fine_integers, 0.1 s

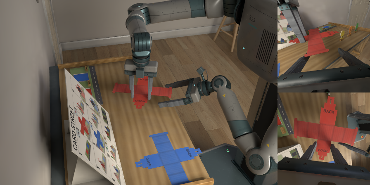R 544 -173 98, 0 0 -100, -85 52 0, 61. L 417 -187 48, 69 -58 -42, -64 -76 0, 128. Base. Camera 957 751 908, -31 -72 -62, -92 40 0
54395,-17304,9834,-15337,27378,-6,6143,41749,-18671,4761,22331,-8197,14269,12800,0,0,0

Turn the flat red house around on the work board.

52726,-17589,15012,-8770,30171,-41,6032,41761,-18662,4746,22337,-8193,14263,12800,-2,-9,1
